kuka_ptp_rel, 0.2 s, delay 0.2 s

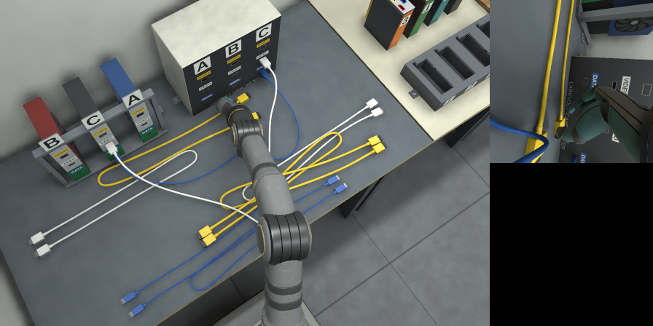R joints 36 38 15 85 -3 4 -67, 627 -266 28, 29 -63 -72, 91 42 -1, 18, tips 12 18 104, 13 60 105, 5 37 63. Torso joints 443. Base. Camera 93 60 1127, 32 -21 -92, -55 -83 0

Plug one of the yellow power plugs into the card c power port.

PTP_REL {A1 8.53, A2 4.16, A3 10.24, A4 -2.23, A5 -3.86, A6 0.93, A7 -6.36}
GRIP(20.6)
